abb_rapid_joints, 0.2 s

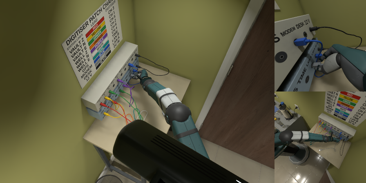R joints -45 65 63 -5 74, 614 609 990, 0 82 -58, 99 -9 -14, 0, tips 11 37 124, 16 59 126, 7 46 63. Torso joints 713. Base. Camera -100 179 2004, 49 29 -82, 45 -89 -4
MoveAbsJ [-45.2,65.1,63.3,-5.4,73.5], vmax, fine, tool0;
g_MoveTo 0.0;
Set_thumb [11.2,37.1,124.0];
Set_index [16.4,58.6,126.1];
Set_middle [6.9,45.5,62.8];
Set_torso [712.6];
Set_base [0.0,0.0,0.0];

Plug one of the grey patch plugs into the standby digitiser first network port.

MoveAbsJ [-46.0,66.9,59.7,-3.7,73.7], vmax, fine, tool0;
Set_thumb [18.1,67.4,110.2];
Set_index [21.7,26.4,109.9];
Set_middle [6.9,45.5,62.9];
